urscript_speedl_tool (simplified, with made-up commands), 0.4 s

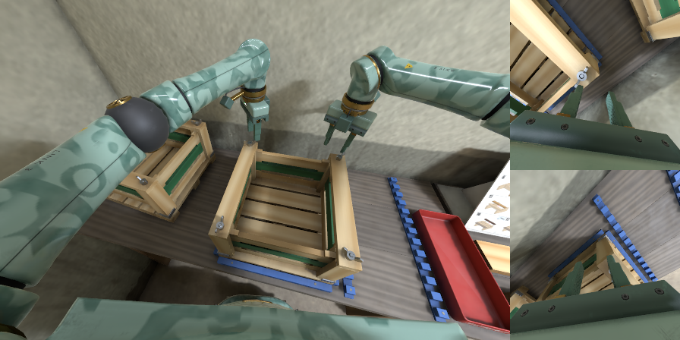R 250 357 396, -1 100 0, 76 1 -65, 44. L -4 357 456, 0 100 0, -38 0 93, 44. Base. Camera 1383, 0 77 64, 100 0 0

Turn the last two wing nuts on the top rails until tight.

right: speedl(in_tool([-0.070, 0.040, 0.001, 0.00, 0.02, -0.64]), a=5)
right: rq_move(153)
left: speedl(in_tool([0.069, -0.041, -0.003, -0.01, 0.01, -0.57]), a=5)
left: rq_move(153)
set_base([0.000, 0.000, -0.003])
